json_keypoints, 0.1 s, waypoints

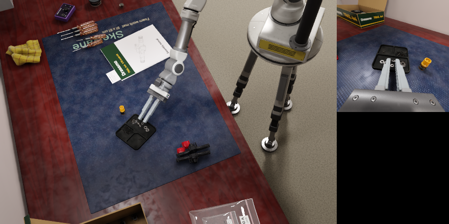R 388 675 37, 18 88 -43, 98 -20 0, 13. Camera -109 1380 1456, 25 -46 -85, -91 -42 -4
{"arm": {"points": [366.5, 569.2, 89.0, 372.1, 678.4, 36.8, 404.8, 671.6, 36.9]}}

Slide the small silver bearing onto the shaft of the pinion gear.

{"arm": {"points": [366.7, 571.2, 86.9, 372.2, 680.5, 35.0, 404.9, 673.7, 34.9]}}
